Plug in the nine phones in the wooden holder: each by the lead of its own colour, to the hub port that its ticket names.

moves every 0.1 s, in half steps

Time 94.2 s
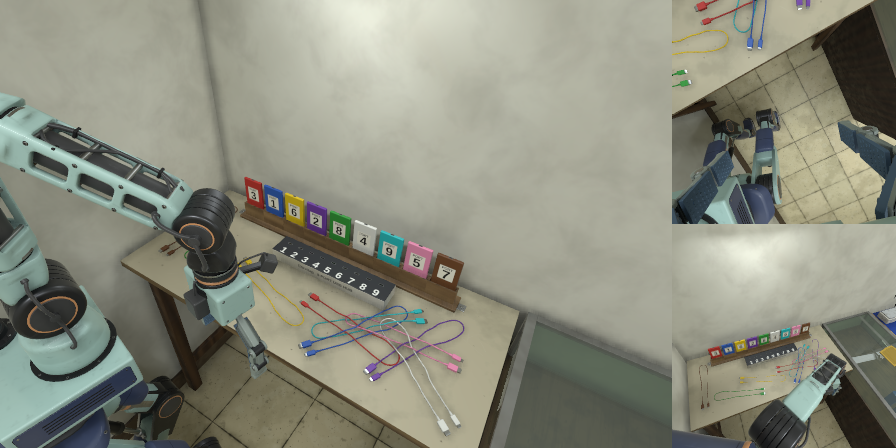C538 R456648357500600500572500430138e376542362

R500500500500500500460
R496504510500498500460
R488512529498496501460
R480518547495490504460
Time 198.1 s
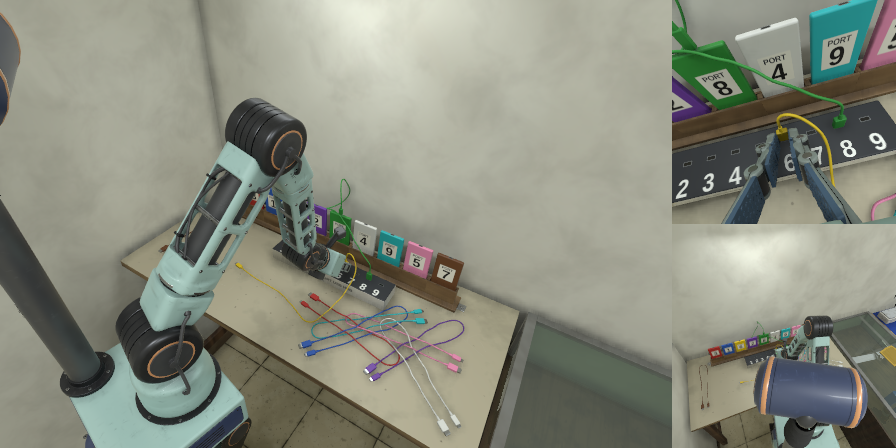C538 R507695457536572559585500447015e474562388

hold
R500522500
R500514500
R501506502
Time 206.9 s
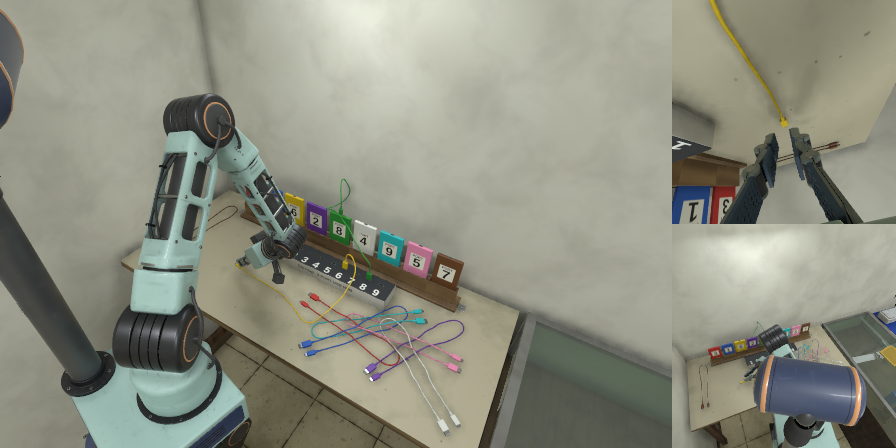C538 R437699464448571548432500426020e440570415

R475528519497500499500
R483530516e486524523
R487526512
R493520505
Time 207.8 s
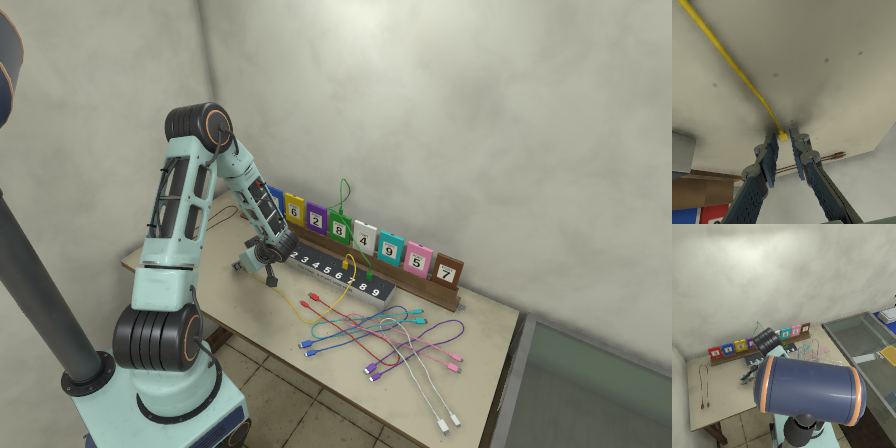C538 R432707467448572547432500426020e438576421

R500500500500500500490
R500502500500502500480
hold
R500500500500500500500
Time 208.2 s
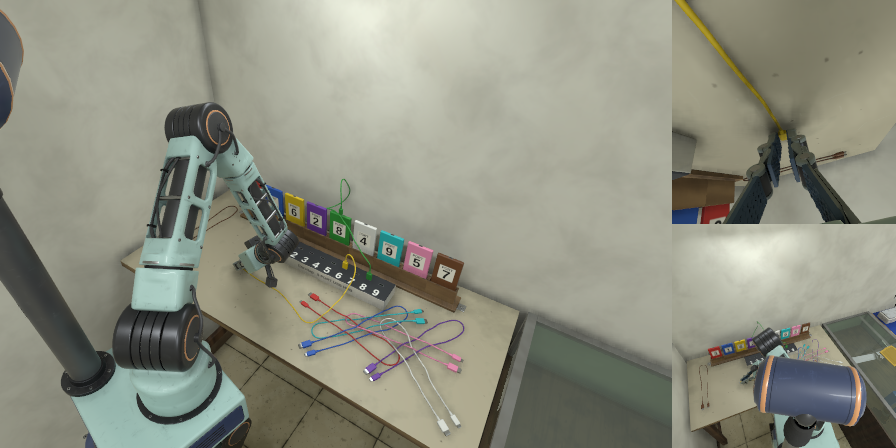C538 R433707467449572547432500427011e438576421

hold
hold
hold
R501480502
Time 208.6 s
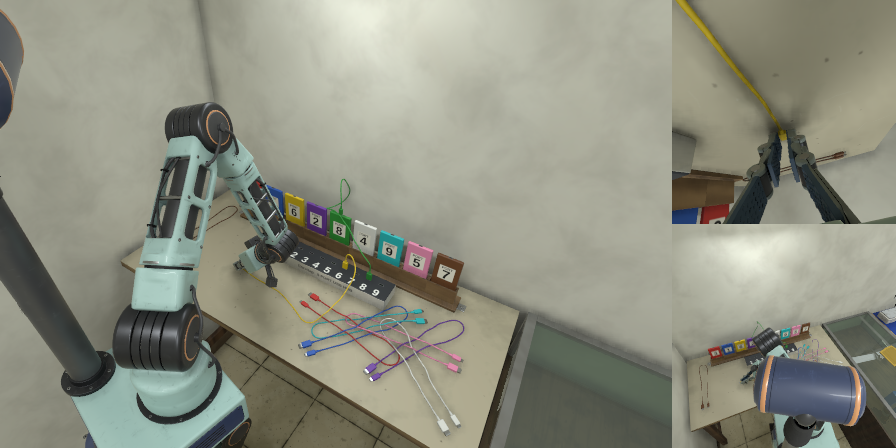C538 R433707467449572547432500427011e438576421

R501456504
R503432503502496495500
R503414503506492489500
R504402505508490482500e468424416
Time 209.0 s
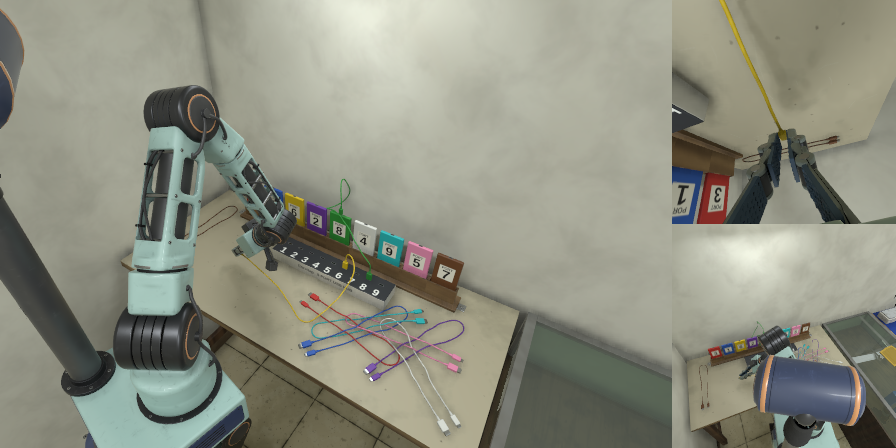C538 R433691468451573548435506424011e435564411

R504398505507486475500e464426405
R503398507507482469500
R506404509504480468500
R509410511503478469500
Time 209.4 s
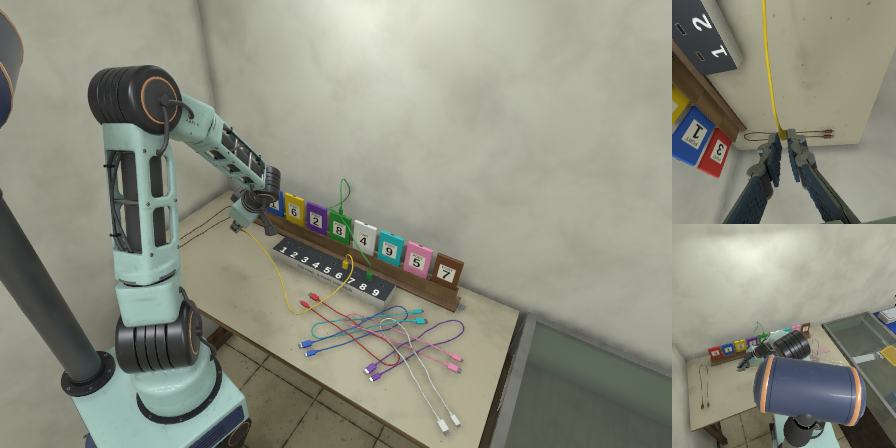C538 R434669470462581546449523417011e429550389

R510420513501476470500
R512428514499476470500
R515430516499476470500
R517434517499474470500
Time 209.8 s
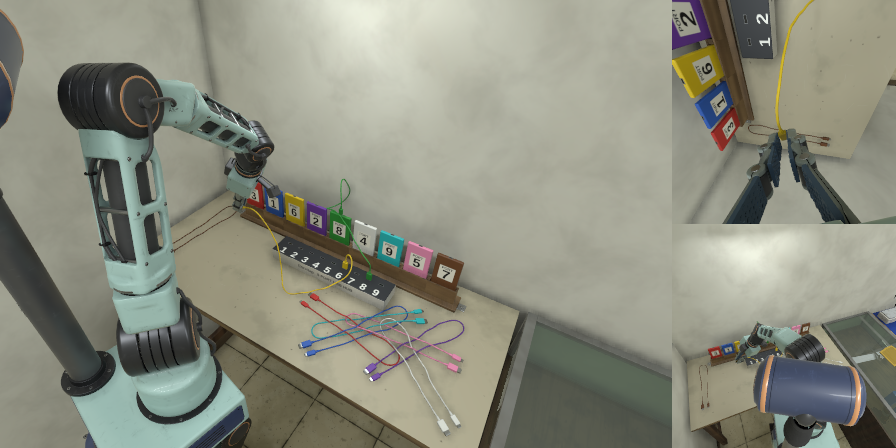C538 R437652474473588540471532410011e428545377

R518436519499474470500
R519442520500474472500
R522446522502474473500
R525446524504472473500
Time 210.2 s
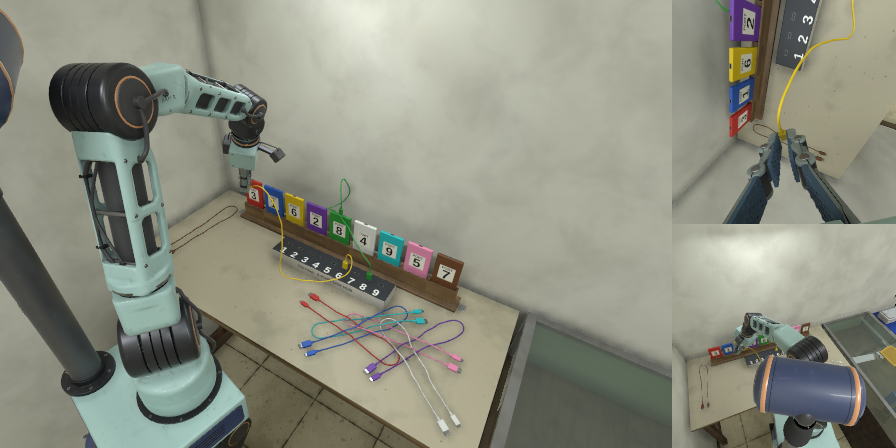C538 R441639478484592536497536407011e427545375

R526450526504472473500
R526454528504474473500
R526458528505474474500e489504509
R529460529507474474500
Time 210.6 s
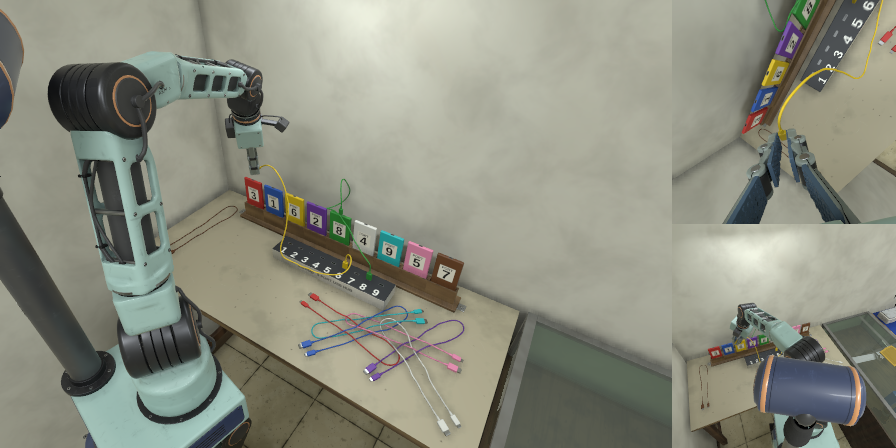C538 R447629485495593537524537410011e426545376

R532462532508474473500
R536466535510474472500
R536470535510474472500
R536478537510476470500
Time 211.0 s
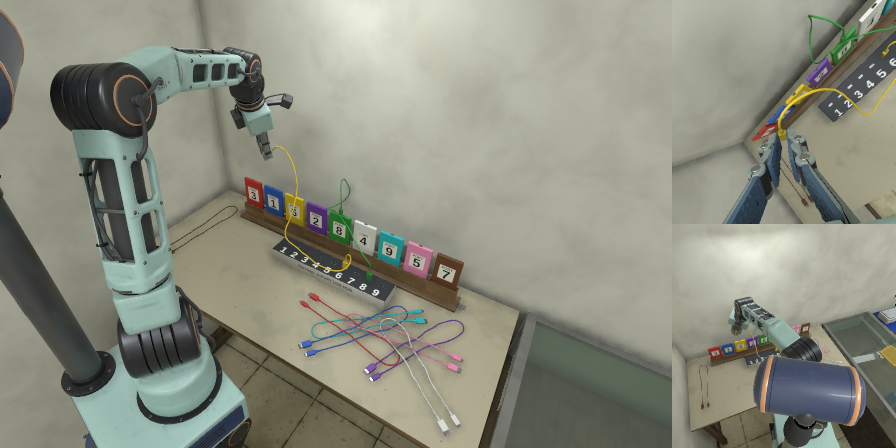C538 R455622492506589544548536420011e425546378

R540484540510478470500
R543498543510478470500
R545512542509480468500
R536536537508480467500
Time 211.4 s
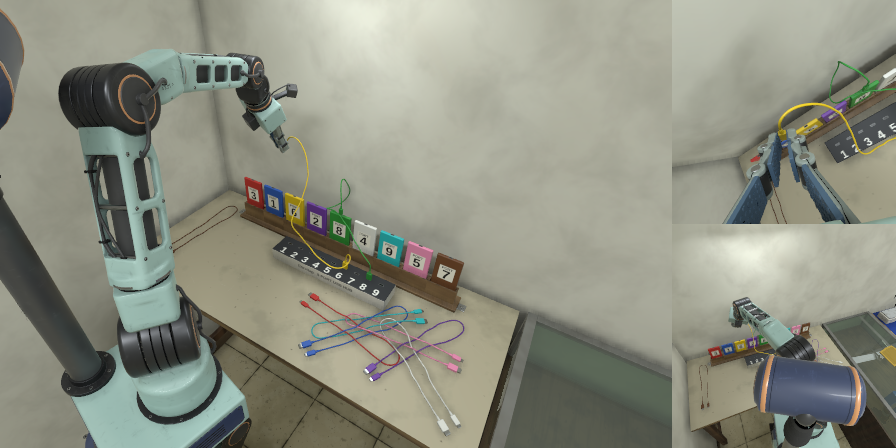C538 R464623501519584552568527432011e424547382

R529558529506480467500
R522578523506482465500
R516590517504482466500
R506600510503484469500
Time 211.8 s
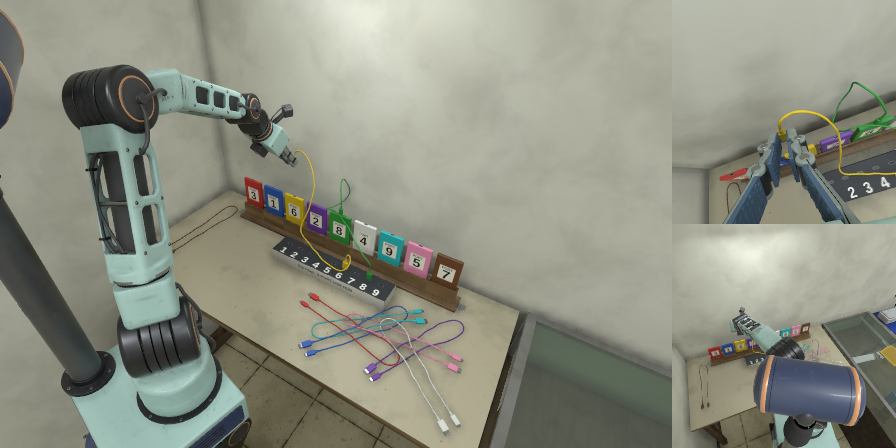C538 R468640506531575558582510443011e421551389

R502604506500488474500
R499596503498492484500
R500580500497496493500
R499558498499498498500
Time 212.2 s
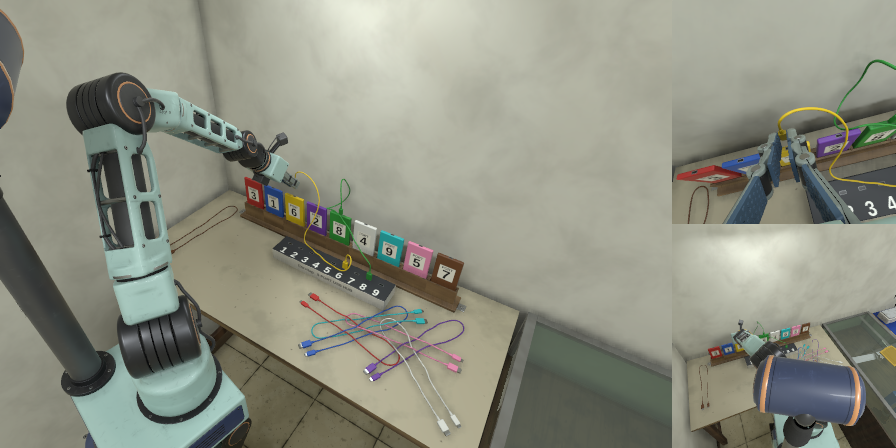C538 R468659507536572559585501447011e414557399

R500536500
R500518500
hold
R499500498
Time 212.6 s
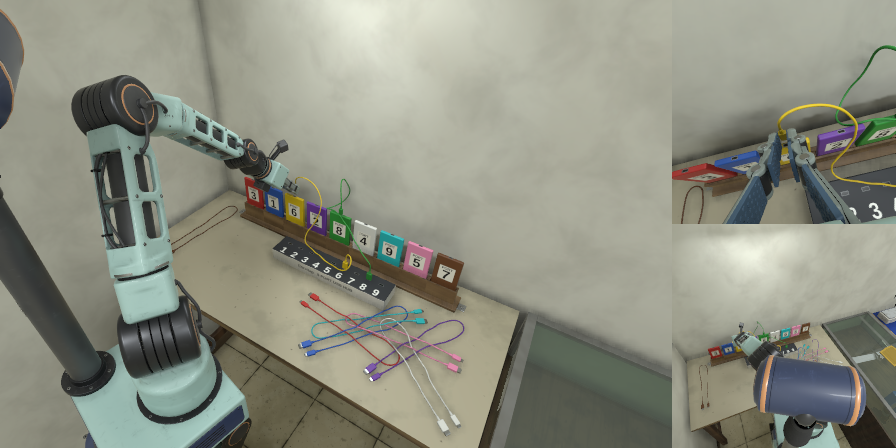C538 R468662507536572559585501448011e414559402

R499500498
hold
R499502496
R496506495498500501500
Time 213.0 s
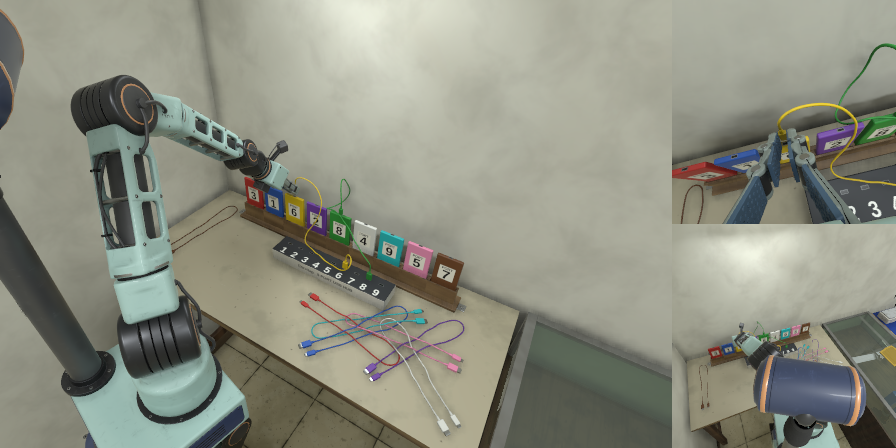C538 R468663506536572559585501448011e414559401

R497508497
R499508498
R500510500
R499512498
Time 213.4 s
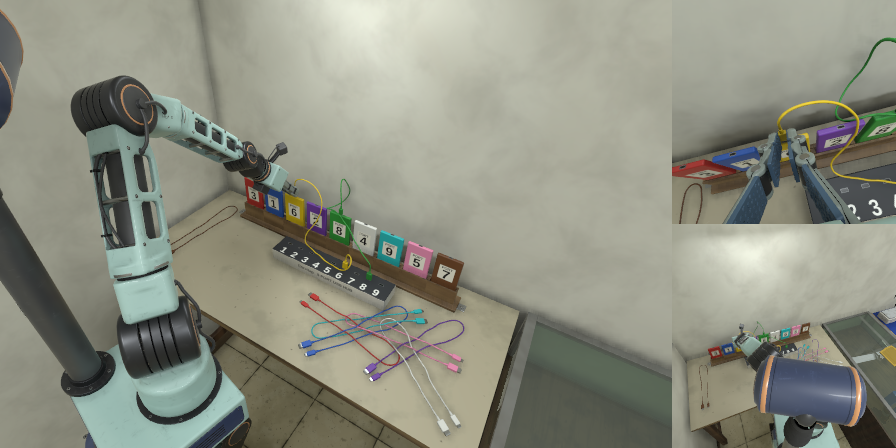C538 R468664506536572559585501448011e413559402

R499512498
hold
hold
R500516500
R500520500
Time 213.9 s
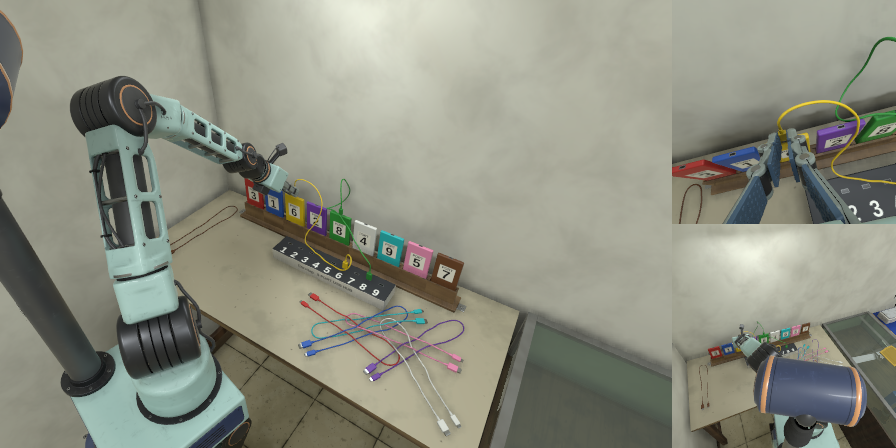C538 R468664506536572560585501448011e413560402

R499526498
R499530498
R499530498
R499526498
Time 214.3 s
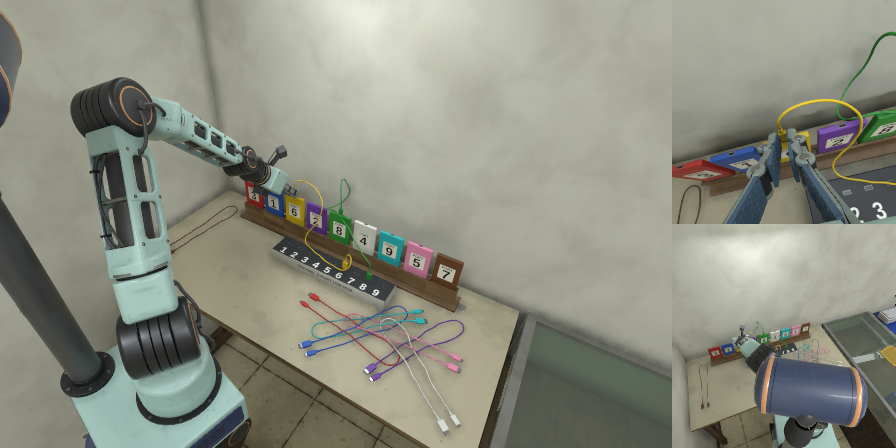C538 R468666506536571561585501448011e412561403

hold
R499524496
R499516498
R499508498
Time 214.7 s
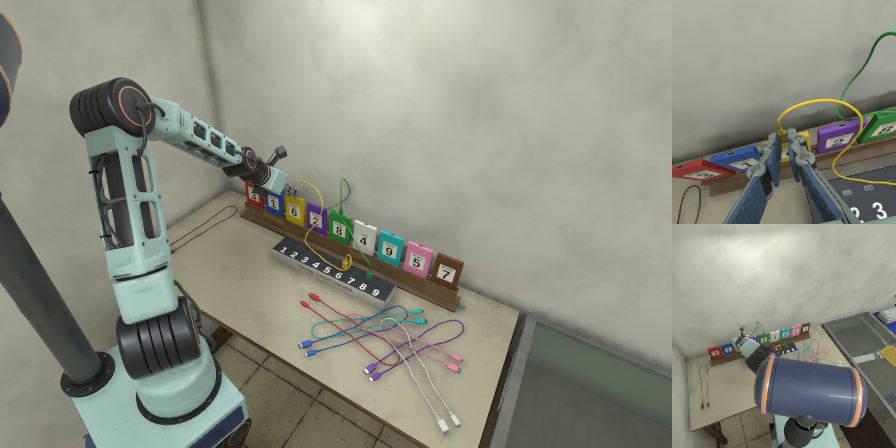C538 R468666506536571561585501448011e412561403

R500504500
R500500500
hold
R500500500
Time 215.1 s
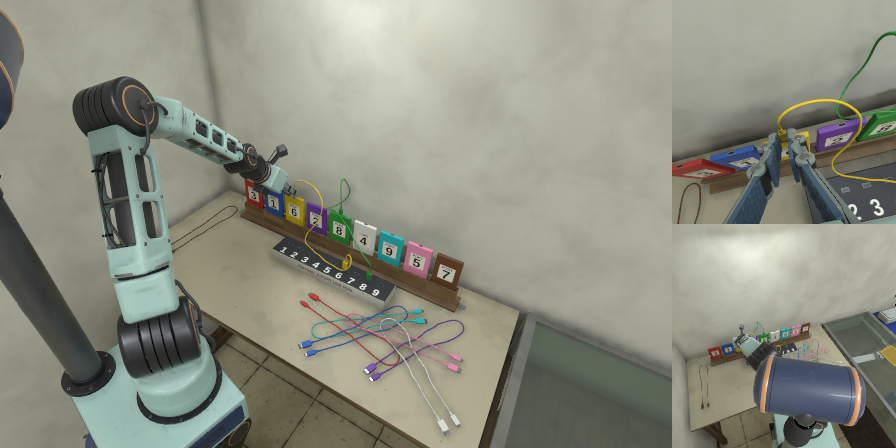C538 R468666506536573559585501448011e413560403

hold
hold
R500500500500500500513
hold
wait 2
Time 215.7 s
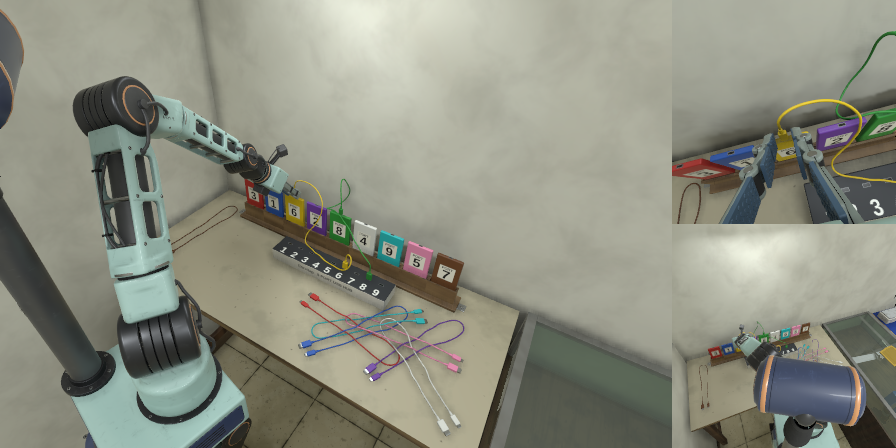C538 R468666506536573559585501448024e413560403

hold
hold
R496488491
R491476478499500498500
R494466457497498497500
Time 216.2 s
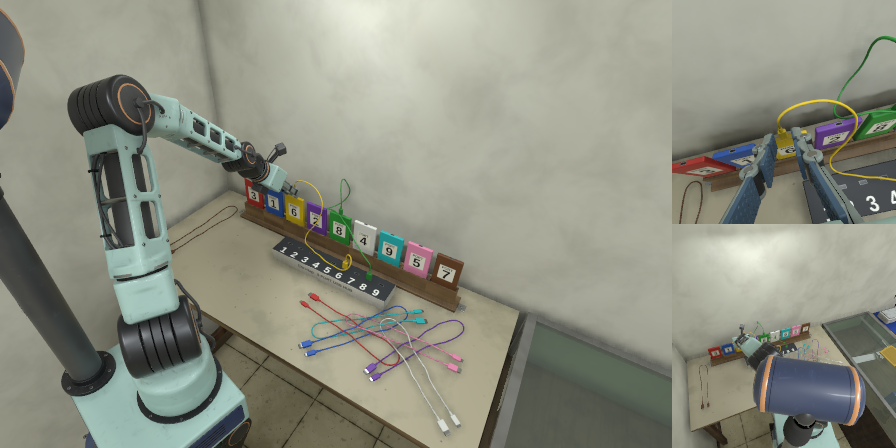C538 R467663504536572559585500448024e412558400

R503466443493494492500
R528480431488488486500
R546498426483484479500
R556510435481482475500
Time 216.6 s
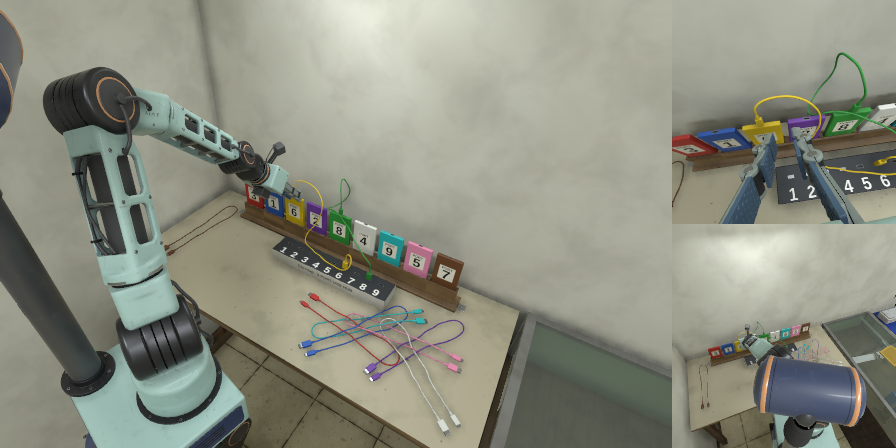C538 R472659489539573556589488455024e413552390

R551514445479480474500
R549514450477480475500
R547514455478482477500
R544514459478482477500
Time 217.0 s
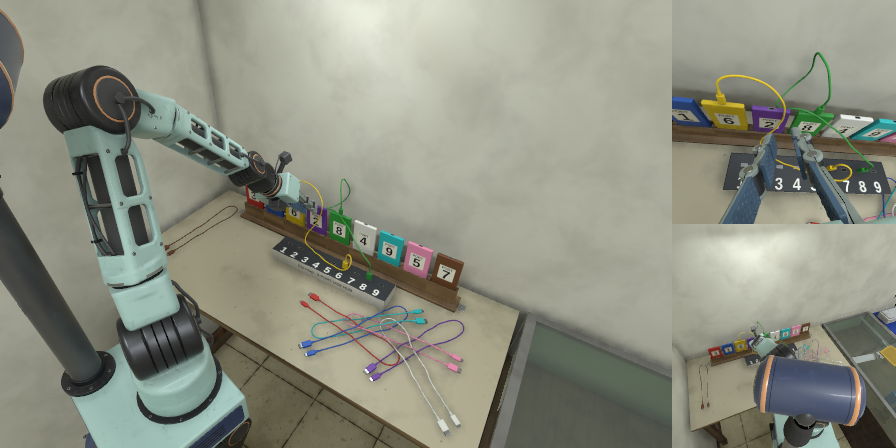C538 R483661478544574551590465473024e414552389

R542514459478480477500
R539512463478480478500
R536512462477480479500
R537510464476480477500
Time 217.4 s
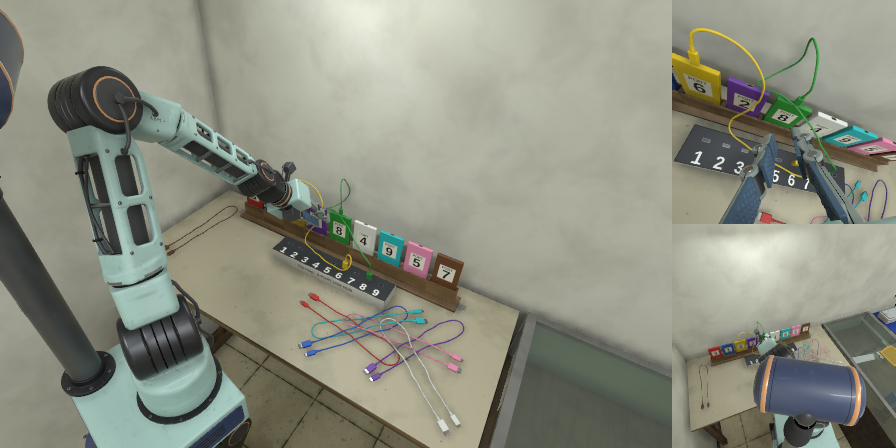C538 R491664470549574546585448494024e414552390

R535510464476482477500
R534512467475482480500
R534512467473480481500
R536510466473480481500
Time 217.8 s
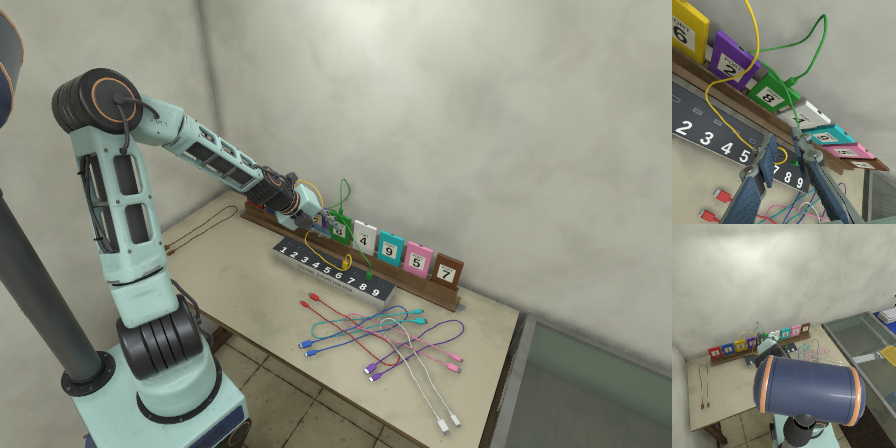C538 R499667462554574540575436517024e412554393

R533510465475482482500
R533510465475482482500
R534512467474480483500
R533512469472480483500
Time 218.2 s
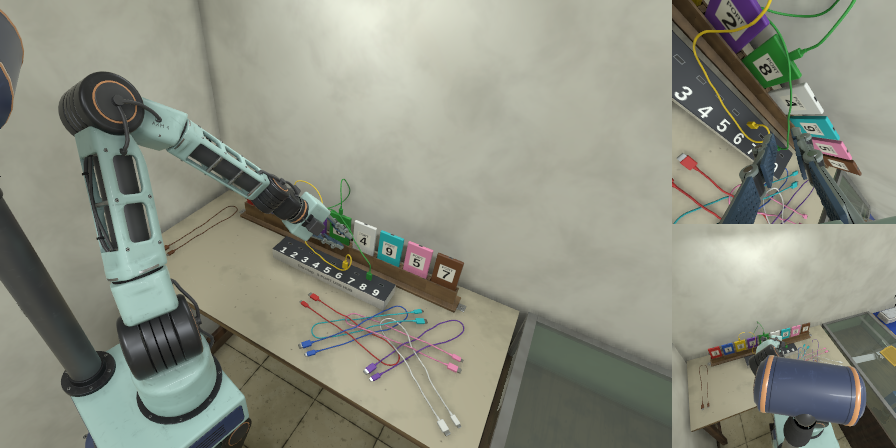C538 R506669455559573534561432540024e411557398

R534510467472482483500
R533510465472482483500
R533510465472482485500
R534510467471482486500
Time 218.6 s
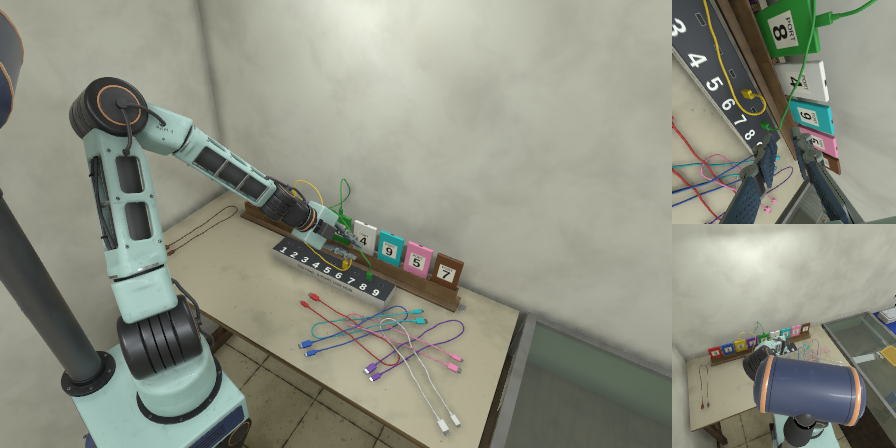C538 R514671448564572527546436562024e410562403

R536512466471482486500
R536512466471480486500
R537512464471480486500
R536512462470482489500
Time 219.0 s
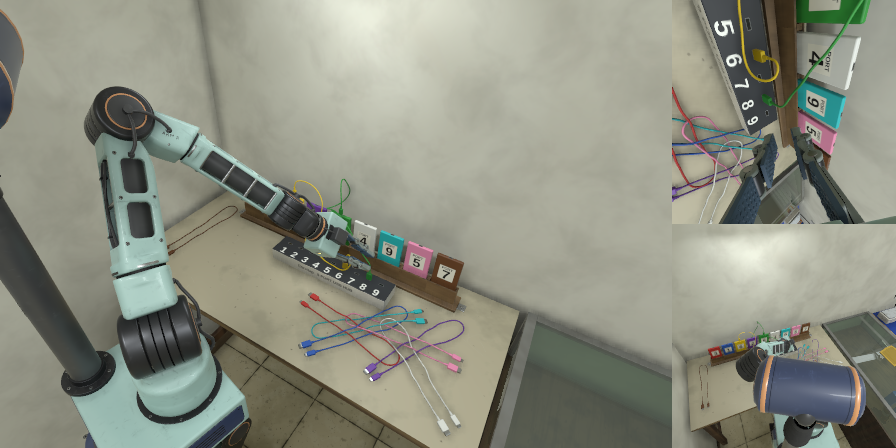C538 R522674440568570521528448581024e408569412

R536512462470482489500
R540514460470482489500
R542514459470482489500
R545518456468482491500
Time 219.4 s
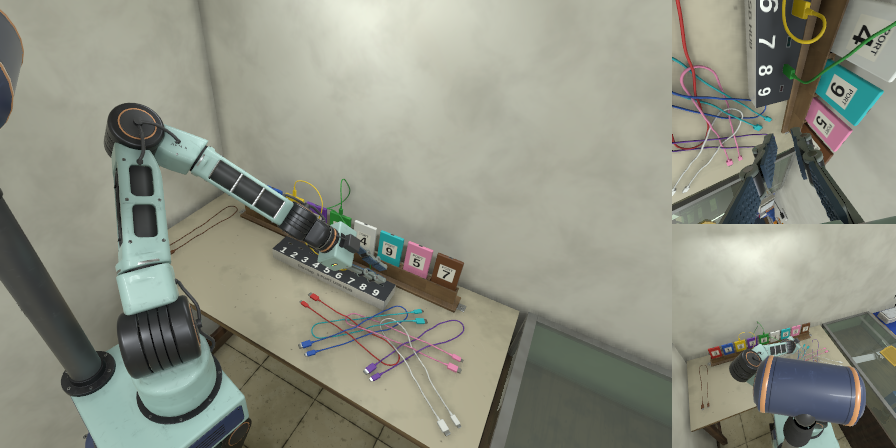C538 R531676432571569515512467593024e408581421

R548524453468484491500
R550538454468484491500
R548550459468484491500
R540564467472486494500
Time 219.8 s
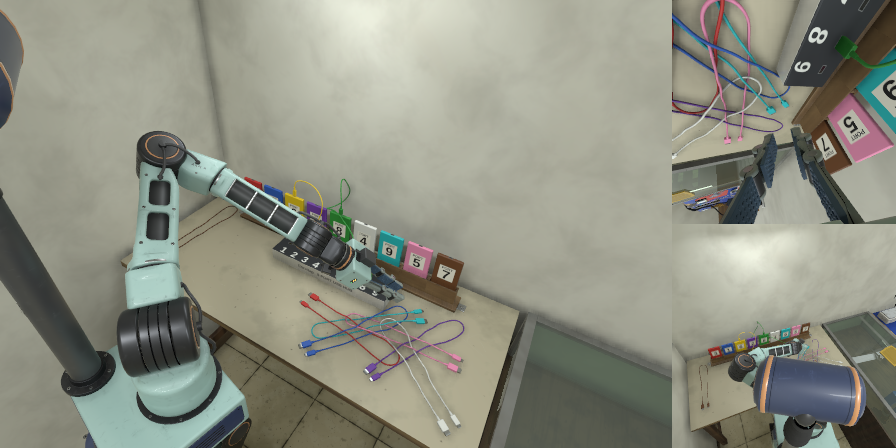C538 R541684422574566508499489599024e412602433

R529570480479488496500
R516558491488494496500
R507546497
R504524500500500500500
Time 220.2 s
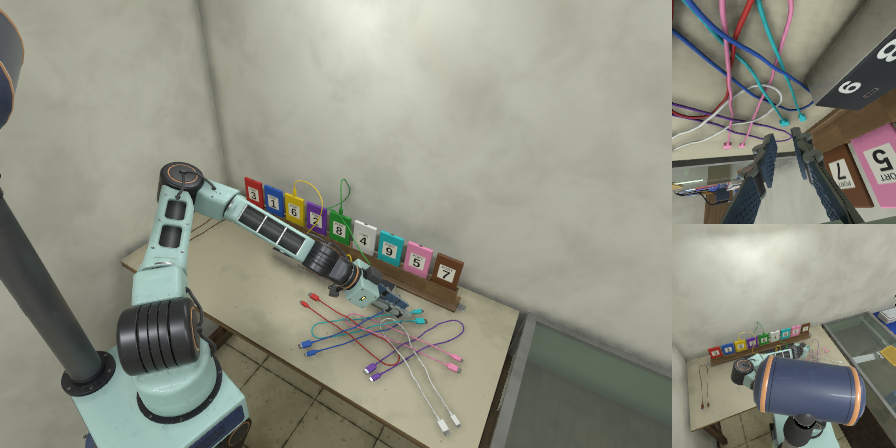C538 R546697420576565505493500600024e414620439

hold
hold
hold
hold
R514502503499498509500
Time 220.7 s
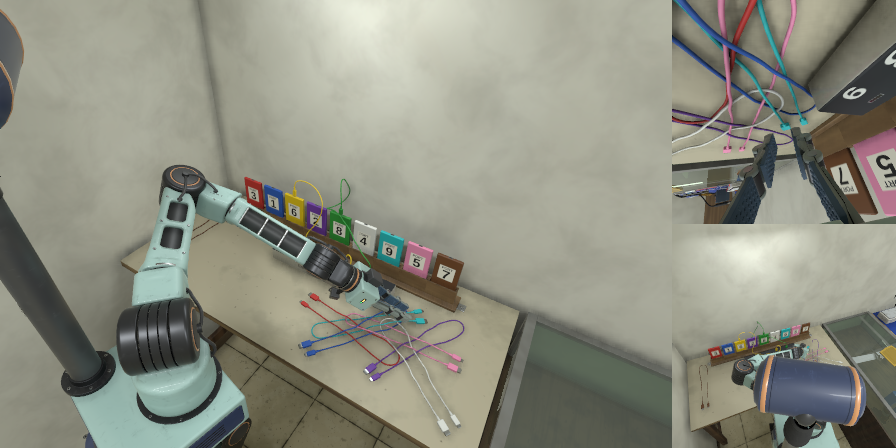C538 R546698420576565505493500600024e415621439

R530504505500496517500
R539506506501496523500
R536508505499496524500
R534514504499496518500
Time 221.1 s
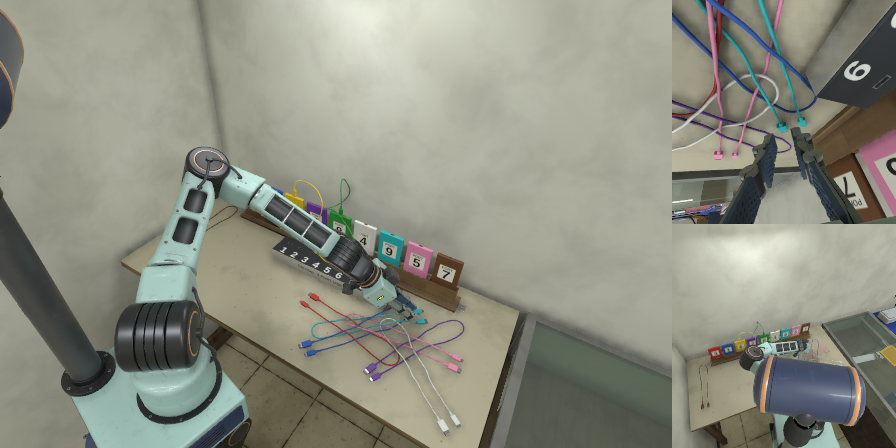C538 R553699421564576506490500600024e433608438

R527522502500498511500
R513522501
R506518500
hold
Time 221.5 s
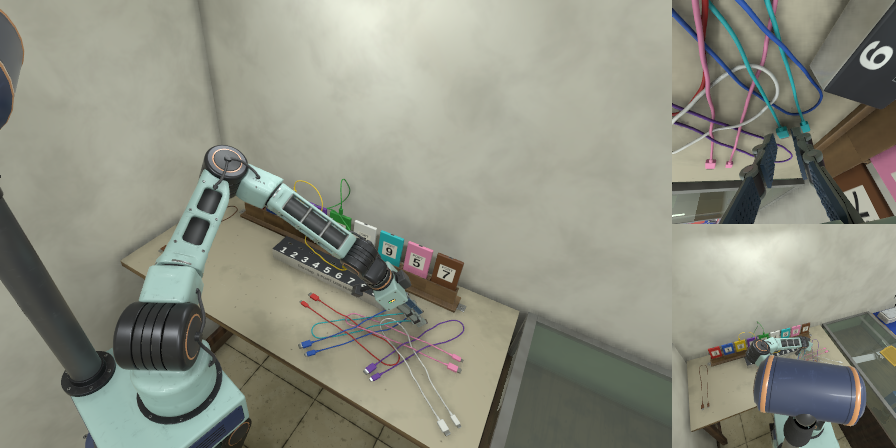C538 R557704421561579507490499599024e440608437

hold
hold
R500500500500500500476
hold
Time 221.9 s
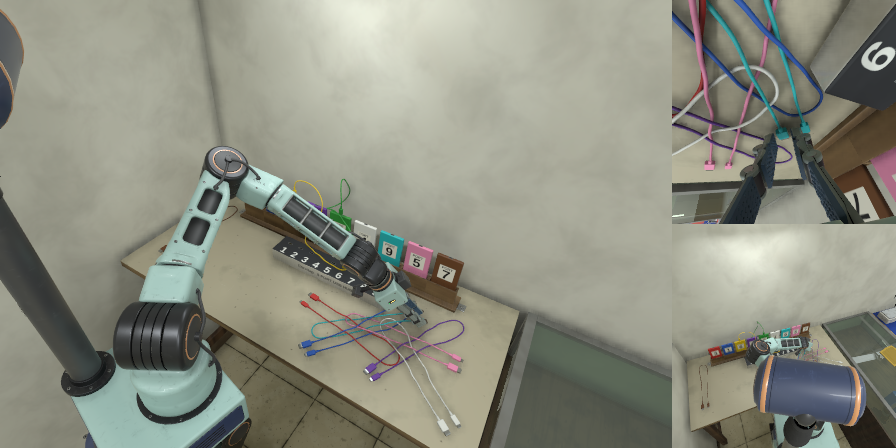C538 R557704421561579507490499599019e440608437

hold
hold
hold
hold
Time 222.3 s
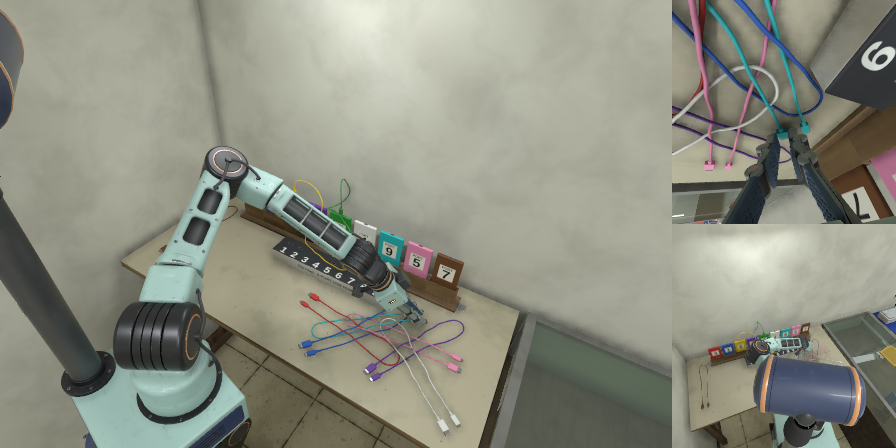C538 R557704421561579507490499599015e440608437

hold
hold
R499480496e493490499
R497456493
R497432488
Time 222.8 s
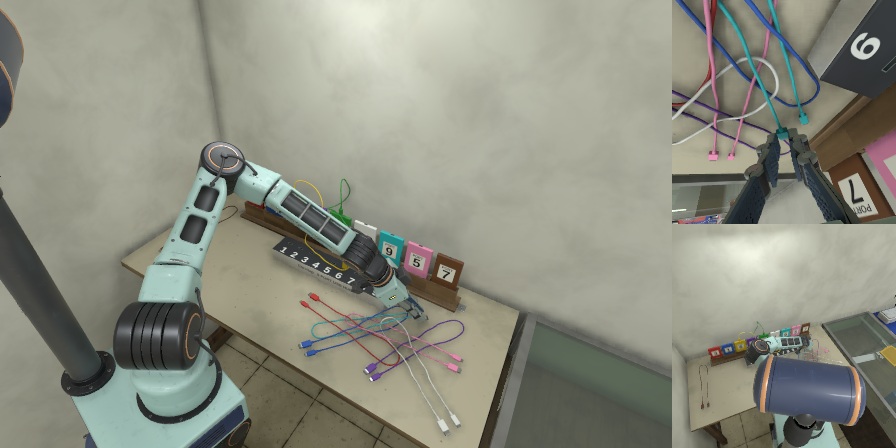C538 R557698420561579507489499599015e439605437

R498414484503502501500e488428475
R495402483505504502500e485424469
R495398483505504502500e482424466
R496394480506504504500e483430464
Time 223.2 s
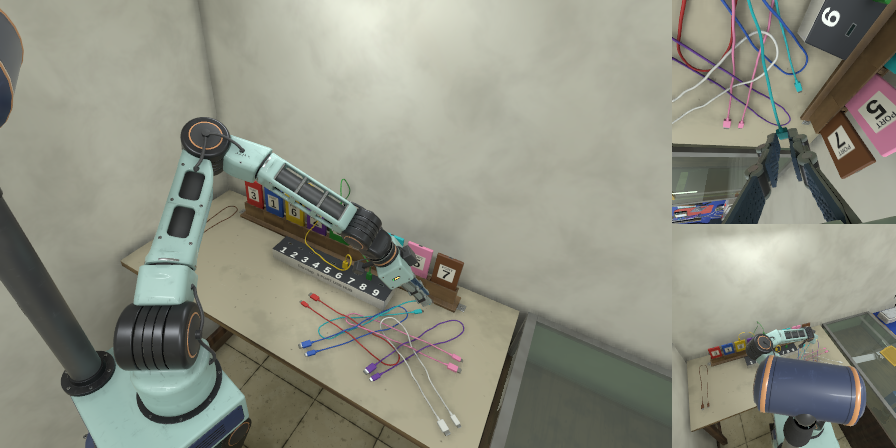C538 R556676416560580509492495600015e436589430

R497392482507504506500e486440465
R500394483506504509500e490452470
R500394483505506513500e498462473
R500392483503508518500e510470477
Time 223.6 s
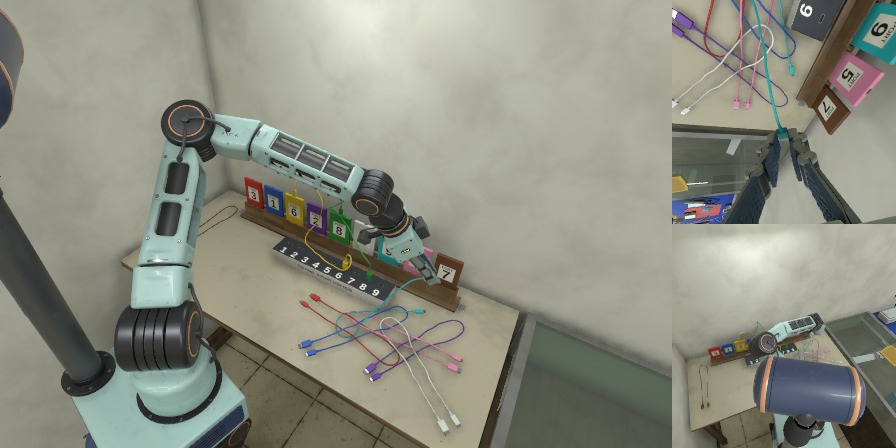C538 R555653412553584510497490599015e434578423

R500394485502508521500e522476478
R501392487502508521500e532476478
R501394487504510520500
R502390488506512519500
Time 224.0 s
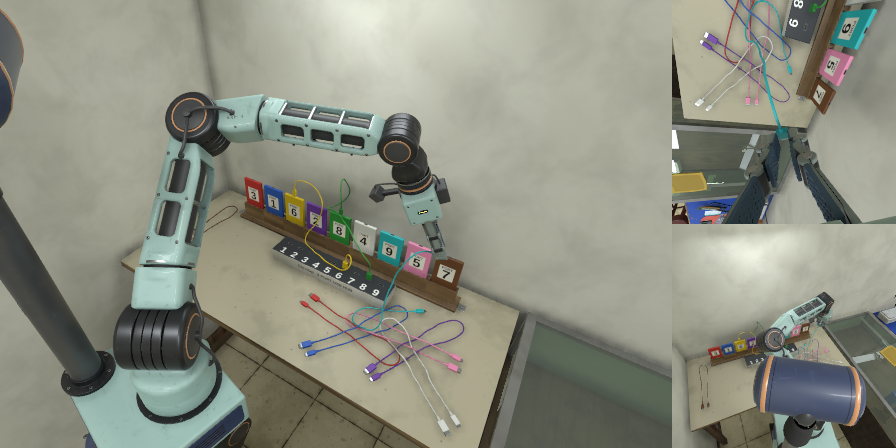C538 R555629409540591508505489599015e439572418

R503392490505512517500
R501392493507514512500
R500390496510514509500
R499392496514514503500
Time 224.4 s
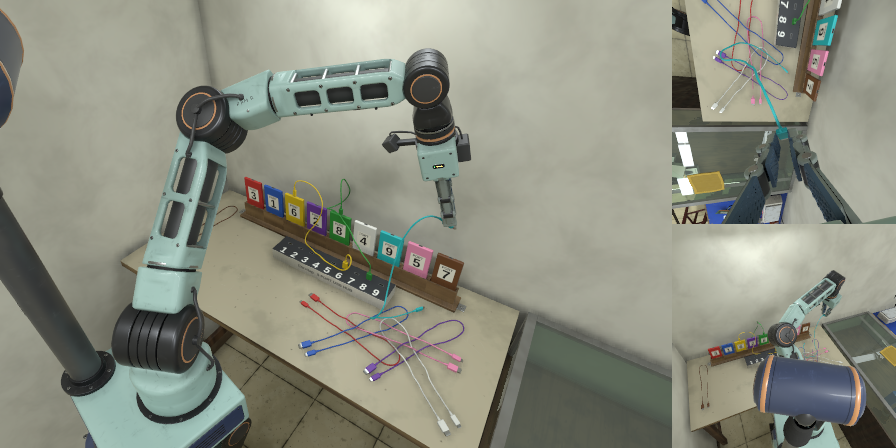C538 R555606408533594509517484597015e448566411

R499390496514516498500
R497392497517518493500
R497392497518518491500
R497392497521518487500
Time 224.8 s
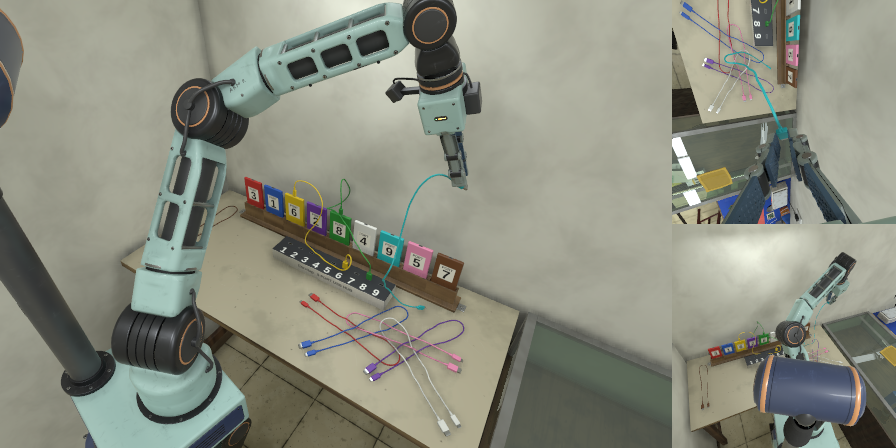C538 R554582407539591516529472592015e450560403

R497390497522518485500
R493390499523518482500
R487394501523518482500
R481410506521516487500
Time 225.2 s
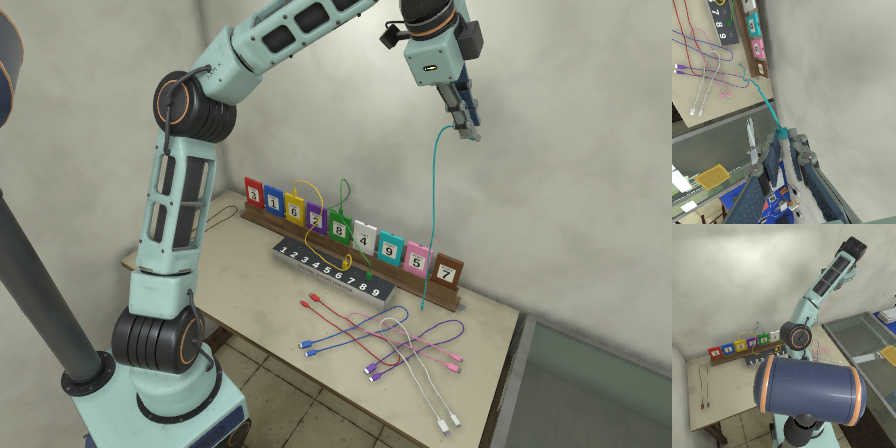C538 R552559406552582524536453581015e447555396

R478430511517512493500
R479454513510508498500
R482470509507504501500
R490486506
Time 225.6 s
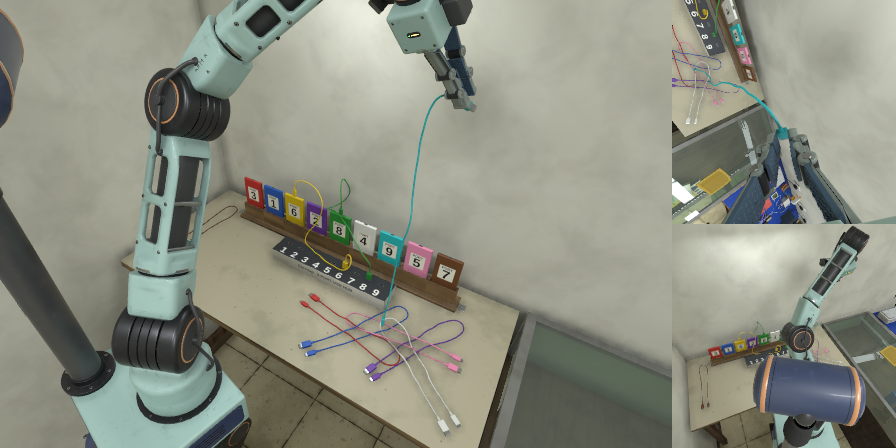C538 R547549408554580527540447575015e445553393

hold
hold
R500500500
hold
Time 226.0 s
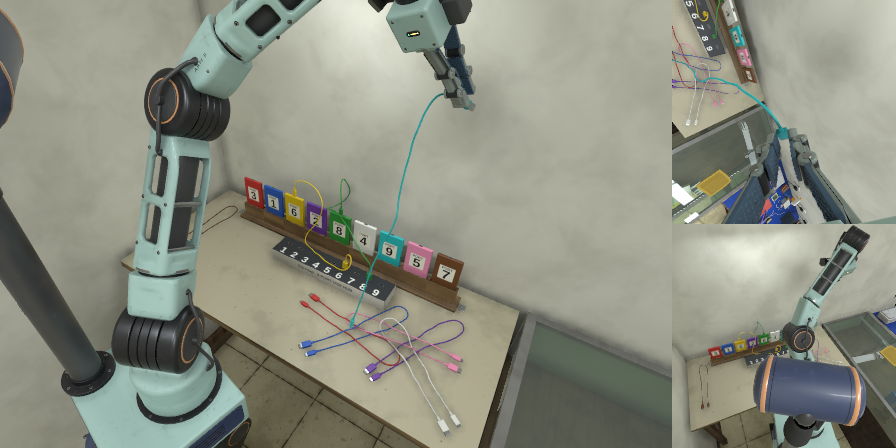C538 R547549408554580527540447575015e445553393

hold
hold
hold
hold
